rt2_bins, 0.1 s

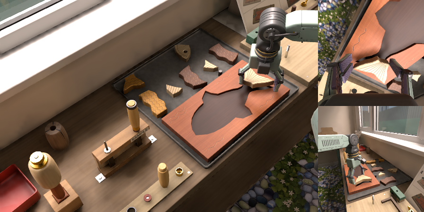R 637 -29 58, 10 -6 -99, 50 87 0, 95. Base. Camera -25 446 876, 63 -14 -76, -29 -95 -7

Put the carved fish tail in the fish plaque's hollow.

0 128 128 127 128 128 128 65 128 128 128
